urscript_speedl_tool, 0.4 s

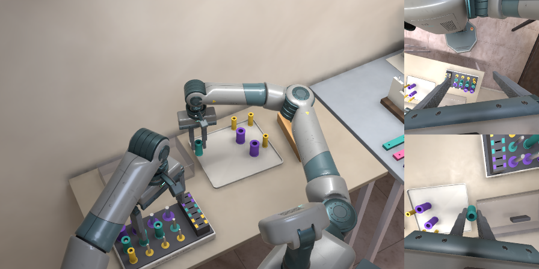R -68 1384 1220, 0 100 1, -99 0 -16, 29. L -143 1062 704, 0 100 0, -65 0 -76, 128. Base. Camera 1550, -3 74 68, 100 4 0

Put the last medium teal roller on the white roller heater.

speedl(in_tool([0.214, 0.108, 0.002, 0.00, 0.00, 0.00]), a=5) # right
rq_move(254) # right
speedl(in_tool([0.000, 0.001, 0.000, 0.00, 0.00, 0.00]), a=5) # left
rq_move(0) # left
set_base([0.000, 0.000, 0.000])
